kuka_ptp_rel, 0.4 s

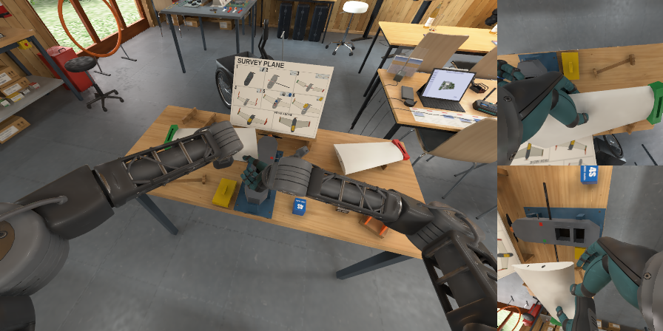R joints 52 47 -56 121 43 -75 -142, 581 -127 250, 90 39 -21, -17 -12 -98, 42, tips 15 18 124, 21 75 126, 4 75 125, -12 76 122. L joints 101 3 -110 70 74 -64 -104, 688 -41 251, 94 1 -35, 35 1 94, 18, tips 16 -29 124, 21 -63 125, 4 -63 125, -12 -65 121. Torso joints 428. Base. Head -17 52. Camera 231 -22 725, 58 -18 -79, -29 -96 0

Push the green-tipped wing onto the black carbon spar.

R: PTP_REL {A1 -0.23, A2 -0.46, A3 -0.70, A4 2.60, A5 -1.38, A6 -1.83, A7 2.39}
R: GRIP(42.2)
L: PTP_REL {A1 -0.01, A2 -0.03, A3 0.01, A4 -0.05, A5 0.01, A6 0.01, A7 -0.01}
L: GRIP(3.8)
